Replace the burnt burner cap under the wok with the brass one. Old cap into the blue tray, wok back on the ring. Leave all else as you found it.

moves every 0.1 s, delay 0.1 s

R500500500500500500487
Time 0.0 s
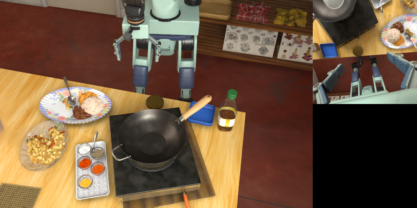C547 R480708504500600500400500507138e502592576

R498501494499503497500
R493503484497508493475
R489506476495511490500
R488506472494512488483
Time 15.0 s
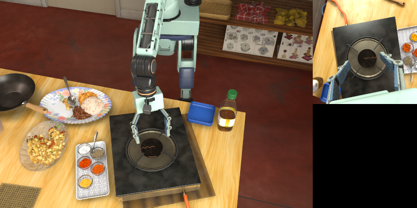C547 R494736431508596474404501473101e504629525

R497528500
R499528500
R500524500
R500518500
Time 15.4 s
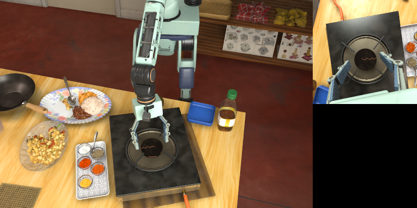C547 R493747431508596474404500472101e503634522

R500508500
hold
hold
R500500500500500500460
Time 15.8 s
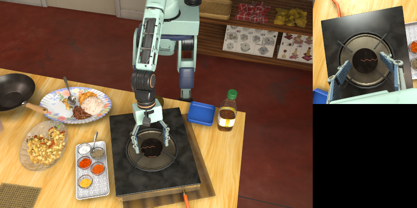C547 R493752430508596474404500472101e502637521

R500500500500500500460
R500500500500500500460
R500500500500500500460
R499500500500500500490
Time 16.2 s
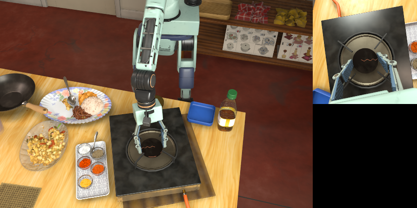C547 R493752431508596474404500472083e502637521

R499500500500500500490
R499500500500500500490
hold
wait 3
R499490500
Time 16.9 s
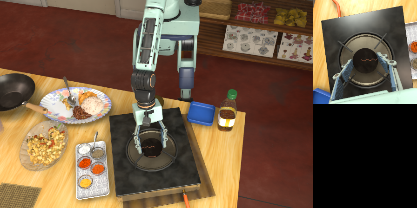C547 R493752431508596474404500472082e502637521

R499478500
R499462500
R502455500500498500500
R504460503500493500500
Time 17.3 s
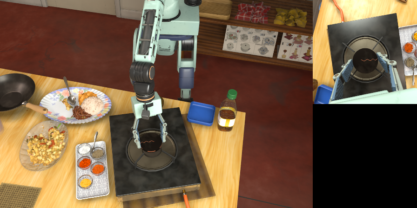C547 R492740430508596473404500472082e502632524

R507473506500488500500
R512488512501484500500
R517498517501482500500
R521504520500482500500
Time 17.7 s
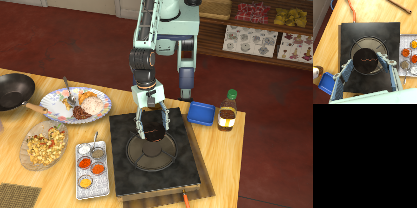C547 R496731434512596476411500454082e501625528

R521506522500482499500
R520506522500481499500
R520506522501481500500
R520506521501482500500
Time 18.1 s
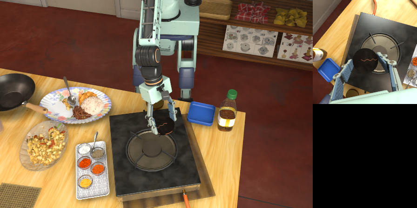C547 R505733444519596480428500431082e499621532

R521507520501482500500
R520507520500482500500
R519507520500482499500e501497503
R519506521501482499500e501497502
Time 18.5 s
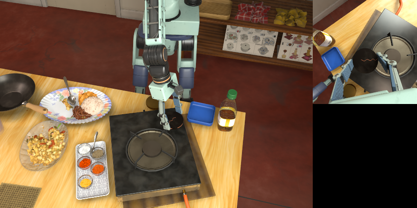C547 R514736453523596486450500414082e499619534

R519506521501482500500
R519506520500481500500
R519506520500481500500
R519506520501482500500
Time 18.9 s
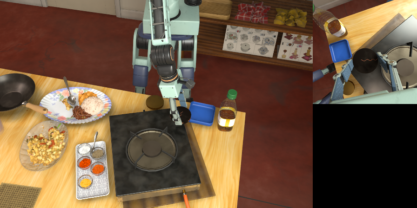C547 R522739461526596494476500403082e499618535

R519507521501482500500
R520507521500482499500
R520507521500482499500
R519506521500482500500
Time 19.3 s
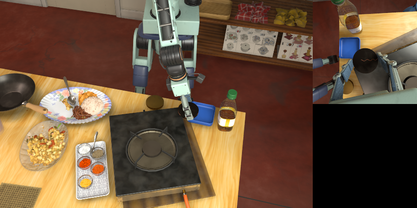C547 R531742470527596501503500400082e499617535

R520507522500481500500
R520506522500482500500
R521507522501482500500
R521511522501482500500
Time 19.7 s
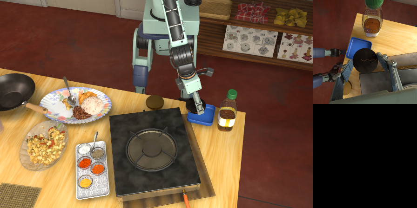C547 R540745480526596509531500405082e501617534

R520515522500483500500
R513520515500489500500
R507522507500495500500
R502515501500498500500
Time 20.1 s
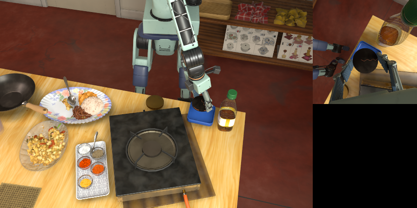C547 R547753488523596514550501413082e505620531

R500505500
hold
hold
R501511501
